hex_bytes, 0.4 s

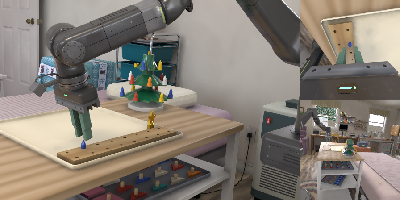R -141 302 933, 17 97 18, -71 0 70, 22. Base. Camera 1158, 1 22 97, 100 -6 0

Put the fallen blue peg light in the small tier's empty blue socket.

83F8018D9800800800CCF800800800
